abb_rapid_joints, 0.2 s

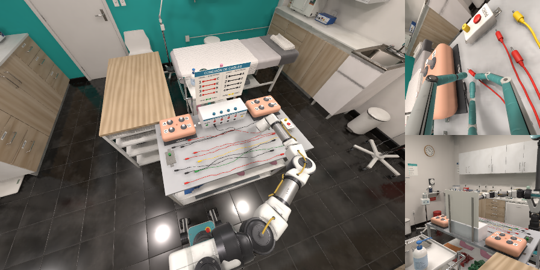R joints 93 67 -95 60 -133 53 68, 704 -763 35, 43 -63 -65, -37 53 -76, 19, tips 0 -22 200, 12 6 200, -11 6 200. Torso joints 258. Base. Camera 150 -30 969, 53 -14 -84, -27 -96 -1
MoveAbsJ [92.6,67.1,-95.4,59.9,-132.9,53.1,67.6], vmax, fine, tool0;
g_MoveTo 19.2;
Set_thumb [0.0,-21.7,199.7];
Set_index [11.7,6.3,199.8];
Set_middle [-11.3,6.4,199.9];
Set_torso [258.1];
Set_base [0.0,0.0,0.0];

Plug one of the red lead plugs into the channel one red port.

MoveAbsJ [90.5,65.9,-94.9,54.2,-130.3,47.3,63.3], vmax, fine, tool0;
g_MoveTo 19.3;
Set_thumb [0.0,-21.8,199.7];
Set_index [12.5,6.8,199.8];
Set_middle [-11.2,6.4,199.9];
